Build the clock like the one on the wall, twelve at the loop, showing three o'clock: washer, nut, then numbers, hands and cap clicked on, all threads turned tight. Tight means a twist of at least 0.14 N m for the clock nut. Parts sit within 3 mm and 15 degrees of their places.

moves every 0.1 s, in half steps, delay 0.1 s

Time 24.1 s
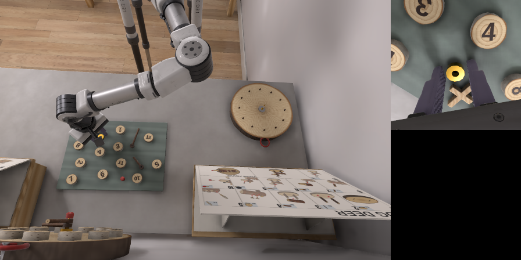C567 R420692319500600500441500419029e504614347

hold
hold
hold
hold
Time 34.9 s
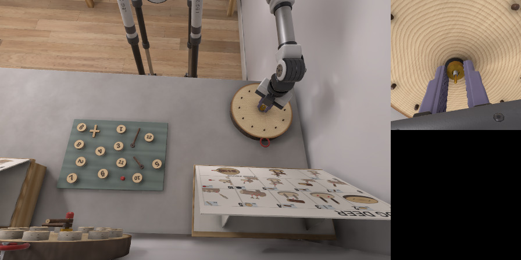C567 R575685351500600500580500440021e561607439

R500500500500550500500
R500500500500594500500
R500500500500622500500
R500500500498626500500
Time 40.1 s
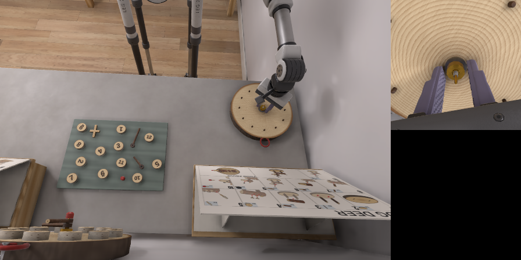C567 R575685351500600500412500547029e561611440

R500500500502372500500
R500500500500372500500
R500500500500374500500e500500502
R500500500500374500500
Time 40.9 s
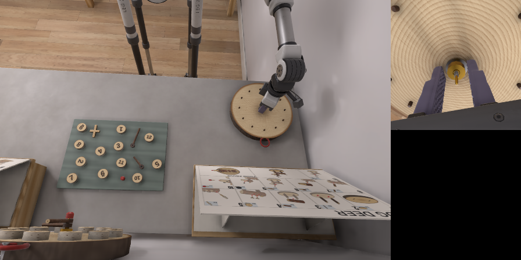C567 R575685351500600500470500405029e561608440

R500500500502372500500
R500500500500372500500
R502500500500372500500
R500500500502400500481
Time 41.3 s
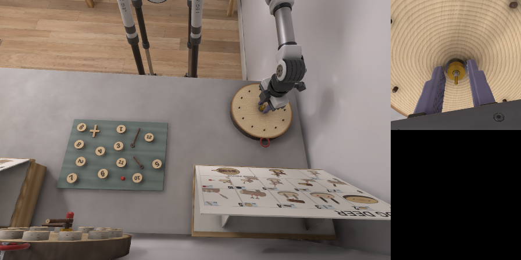C567 R575685351500600500554500416029e561607440

R500500500502446500500
hold
R500500500500498500500
hold
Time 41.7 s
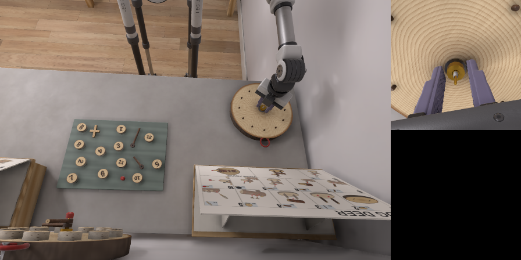C567 R575685351500600500579500439022e561606439

hold
R500500500500526500500
R500500500498572500500
R500500500498610500500
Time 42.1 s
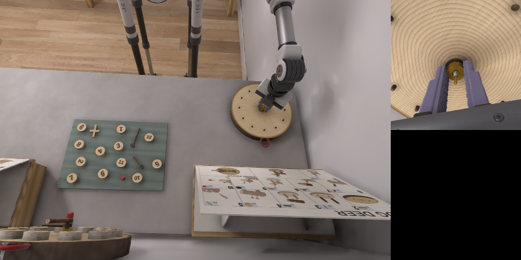C567 R575685351500600500572500431020e561607439

R500500500498626500500
R500500500500628500500
R500500500498628500500
R500500500498626500500e502518502
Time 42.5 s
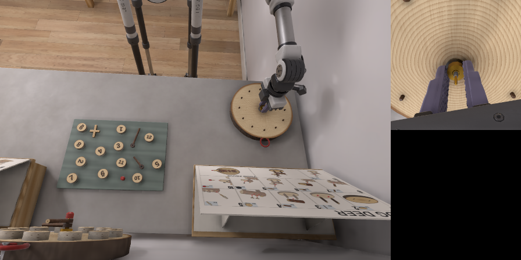C567 R575685351500600500496500400019e561608440

R500500500498626502500
R500500500498626502500
R500500500498628500500
R500500500498628500500
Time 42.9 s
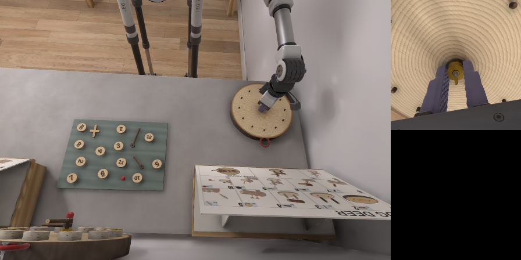C567 R575685351500600500421500439019e561611440

R500500500498628500500
R500500502498628500500
R500500502500628502500
R500500502500626502500
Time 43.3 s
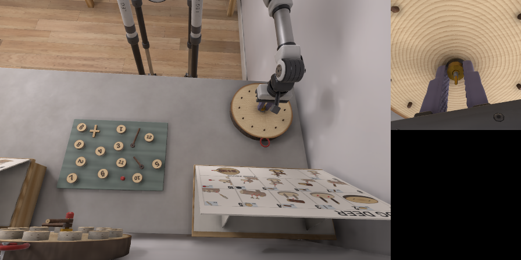C567 R575685351500600499402501522019e561611440

R500500500500626500500
R500500500500628500500
R502500500500628500500
R502500500498628502500
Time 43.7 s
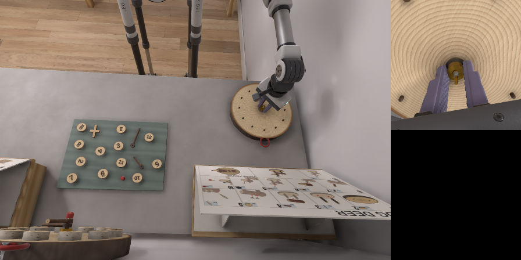C567 R575685351500600500454500589019e561612440

R502500500498626502500
R502500500498626500500e500512504
R502500500498628500500
R502500500498628500500
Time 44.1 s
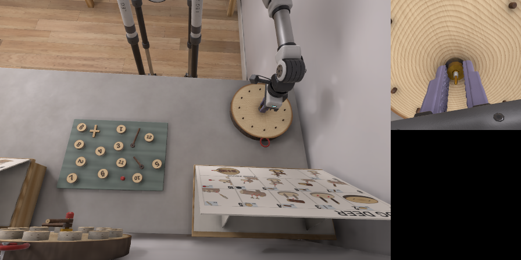C567 R575685351500600500538500593019e561614441

R502500500498628500500
R502500500498600500500
R502500500498554500500
hold
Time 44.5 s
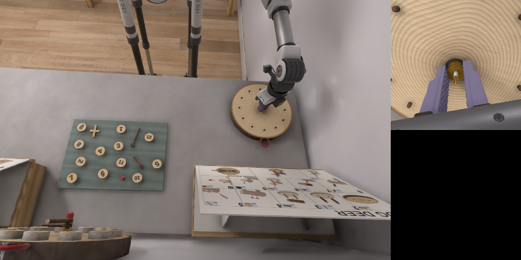C567 R575686351500600500591500541019e561614441

hold
R500500500500500500500
R500500500500500500510
hold
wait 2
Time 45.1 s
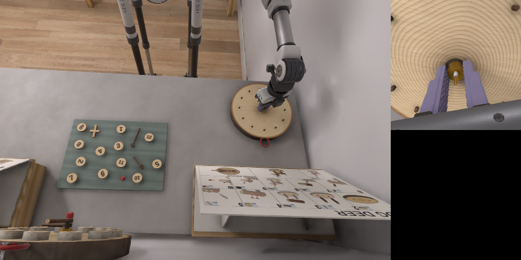C567 R575686351500600500593500538019e561614441

hold
hold
R500500500500492500500
R500500500500452500500
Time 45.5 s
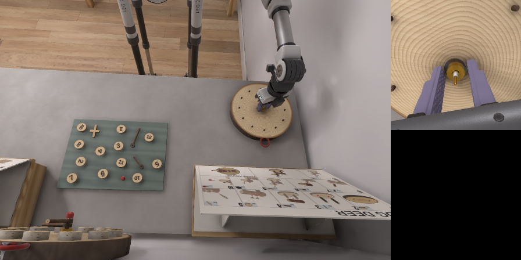C567 R575686352500600500592500538029e561614441

R500500500500408500500
R500500500502382500500
R500500500502376500500
R500500500502374500500e500500500
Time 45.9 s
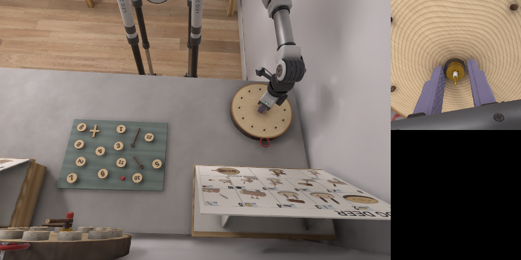C567 R575686352500600500544500590029e561613440

R500500500502374498500
R500500500502376498500
R500500498500376500500
R500500500500376500500
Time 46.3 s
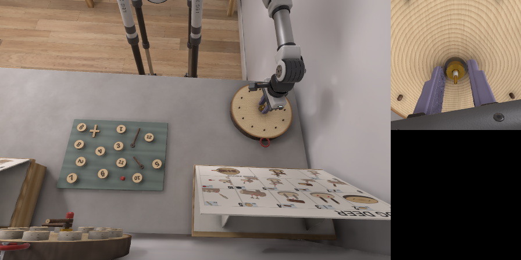C567 R575686351500600500461500592029e561612440

R500500500500374500500e500498502
R500500500502376500500
R500500500502376500500
R500500500502376498500e500496498
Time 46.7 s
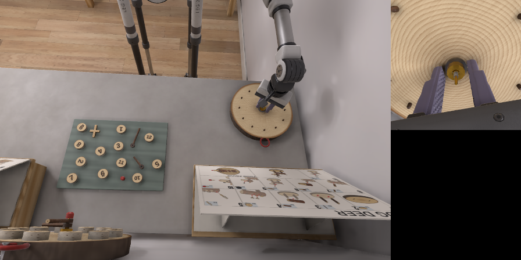C567 R575686351500600500405500531029e561611440

R500500500500374498500
R500500500500374500500
R502500500500374500500
R500500500502376500500
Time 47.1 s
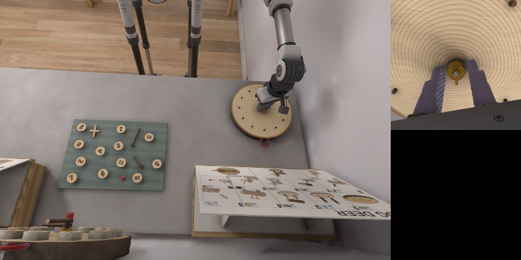C567 R576686351500600500415500448029e561610440

R498500500502376500500e500498498
R500500500502376500500
R500500500502376500500
R500500500502376498500
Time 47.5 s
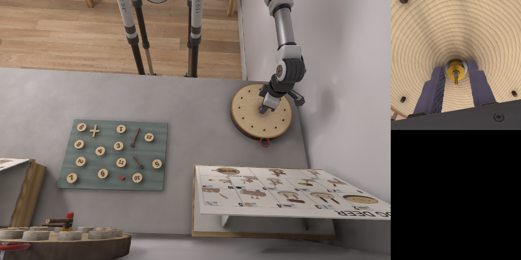C567 R575686351500600500483500401029e561609440

R500500500500382498481
R500500500500422500500
R500500502500466500500
R500500500
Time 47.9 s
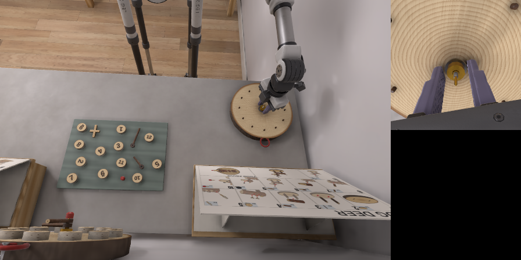C567 R575686351500600500538500408029e561607440

hold
hold
R500500500500508500500
R500500500500548500500
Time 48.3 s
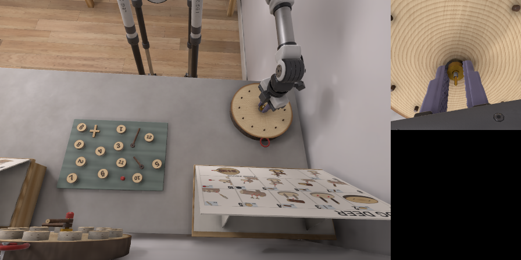C567 R575686351500600500537500407019e561607440

R500500500500592500500e502516500
R500500500500618502500
R500500500498624502500
R500500500498626502500
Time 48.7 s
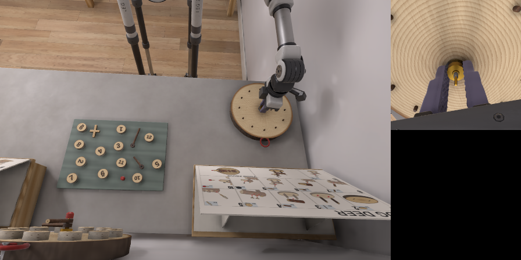C567 R575686351500600500478500402019e561609440

R500500500498626500500
R500500500498624500500
R500500500498624500500
R500500500498626500500
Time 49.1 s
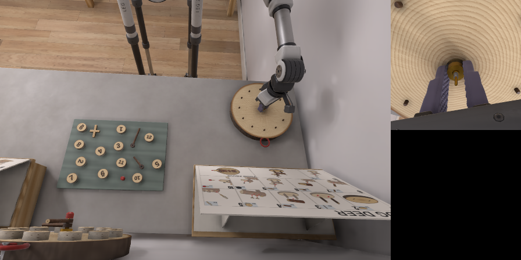C567 R575686351500600500407500463019e561611440

R500500500498626502500
R500500500498624502500
R500500500500624500500
R502500500500626500500
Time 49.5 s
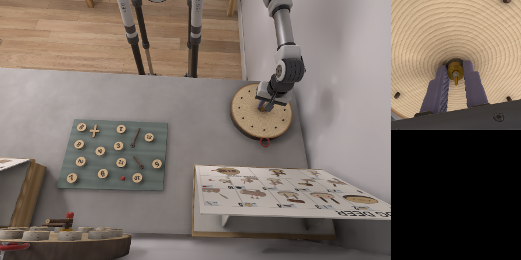C567 R575686351500600500411500546019e561611440

R502500500498626500500
R502500500498624502500
R502500500498624500500e500510504
R502500500500624500500
